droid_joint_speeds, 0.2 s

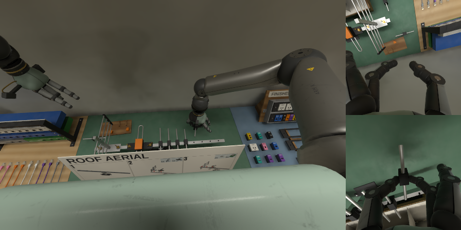R joints 86 27 -121 99 -61 -9 -95, 465 -166 147, -2 -6 -100, -25 -97 7, 15, tips 0 -16 144, 23 79 145, 0 16 146, -23 86 142. L joints 129 63 -131 93 -83 16 5, 505 478 413, 0 0 -100, 33 94 0, 26, tips 0 23 144, 23 -102 129, 0 -21 147, -23 -102 129. Torso joints 936. Base. Camera 124 -3 847, 52 -4 -85, -7 -100 0

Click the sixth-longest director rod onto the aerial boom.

[0.15, 0.32, -0.11, 0.82, -0.05, -0.35, -0.16, 1.00, 0.000, 0.000, 0.000, 0.000, 0.000, 0.000, 0.000, 0.000, 0.000, 0.000, 0.000, 0.000, 0.00, 0.00, 0.00, -0.01, 0.00, 0.00, -0.01, 0.79, 0.000, 0.000, 0.000, 0.000, 0.000, 0.000, 0.000, 0.000, 0.000, 0.000, 0.000, 0.000, 0.000, 0.000, 0.000, 0.00]
